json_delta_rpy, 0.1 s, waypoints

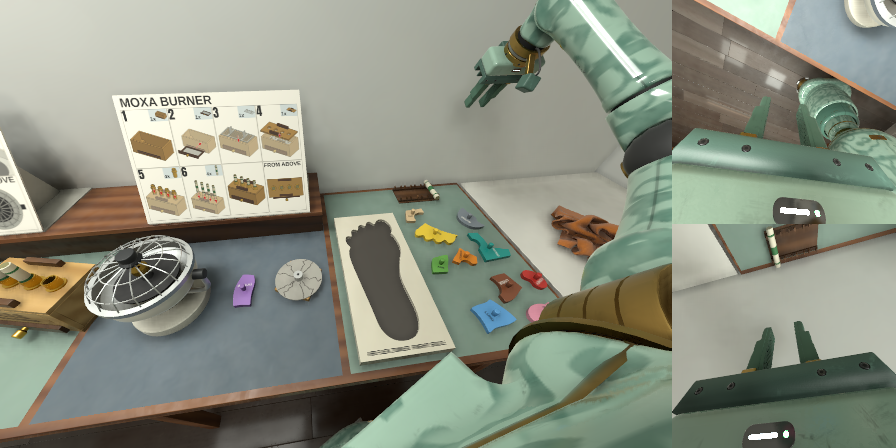R 504 -666 330, 49 -21 -85, 40 92 0, 29. L 385 365 260, 0 2 -100, -20 -98 -2, 38. Base. Head -32 45. Camera 165 -43 505, 61 -37 -70, -52 -85 0

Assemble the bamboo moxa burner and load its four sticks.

{"right": {"position": {"x": -1.0, "y": -0.9, "z": -30.1}, "rotation": {"roll": 0.3, "pitch": 0.2, "yaw": -0.2}}, "left": {"position": {"x": 0.2, "y": -0.2, "z": -0.7}}, "base": {"forward": -0.2, "left": -0.4, "turn_left": 0.0}, "head": {"pan": 0.1, "tilt": 0.0}}
